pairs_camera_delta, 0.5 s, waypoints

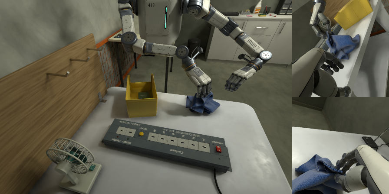R 279 -20 702, 22 77 60, 55 41 -72, 3, tips 16 40 123, 24 57 125, 4 59 126, -13 53 121, -28 54 110. L 484 -52 810, -25 86 44, 87 0 50, 42, tips 15 -18 125, 21 -75 125, 4 -76 126, -13 -75 122, -28 -78 110. Camera 1259, -3 -78 -62

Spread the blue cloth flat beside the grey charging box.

R: position x=-16 y=-23 z=-20 rotation rx=-1.0 ry=+11.5 rz=+0.6 grip=-3 thumb thumb_x=+4 thumb_y=+32 thumb_z=-16 index index_x=-5 index_y=-18 index_z=-7 middle middle_x=+1 middle_y=-13 middle_z=-5 ring ring_x=+0 ring_y=+0 ring_z=+0 little little_x=+0 little_y=-1 little_z=+0 | L: position x=+0 y=+0 z=+0 grip=+1 thumb thumb_x=-1 thumb_y=+1 thumb_z=-1 middle middle_x=+0 middle_y=+0 middle_z=+0 little little_x=+0 little_y=+0 little_z=+0
